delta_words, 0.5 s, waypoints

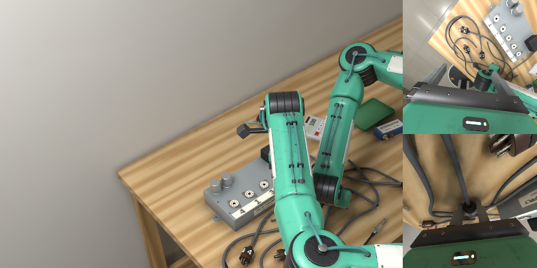R 257 1240 1090, 24 81 53, -91 0 41, 30. L 101 968 935, 0 100 0, 30 0 95, 110. Camera 1262, -7 66 75, 100 10 0

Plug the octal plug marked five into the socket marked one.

R right 33 up 30 away 77 tipnear 5 cw 2 tipleft 8 close 30 L right 1 away 1 tipaway 0
